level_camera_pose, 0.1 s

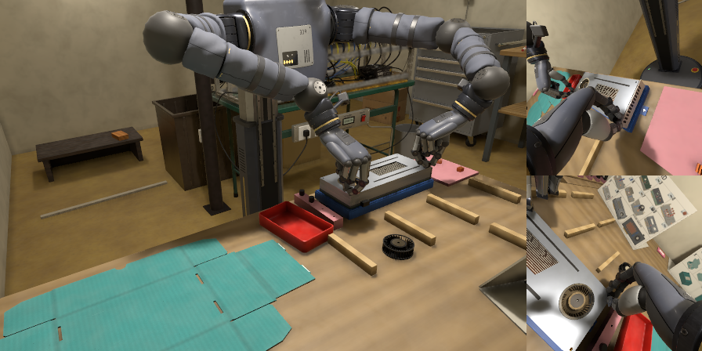R 177 395 759, -1 100 0, 72 1 -70, 2, tips 15 38 124, 25 56 126, 5 53 125, -10 41 57, -21 40 52. L 400 396 889, 1 100 0, 99 -1 -11, 3, tips 15 -37 124, 24 -53 125, 6 -57 125, -10 -41 57, -22 -41 52. Base. Camera 468, -2 43 90, 100 4 0
R544599440499600500572501430002t500500500i500500500m500500500r500500500l500500500 L600599472501600500599499489003t500500500i500500500m500500500r500500500l500500500 B500500500

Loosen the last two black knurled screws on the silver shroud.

R545599440499600501592501461000t502519493i497490495m500493496r500500499 L600599472500600500597500525000t501487496i499504498m500507497r499499500l501500500
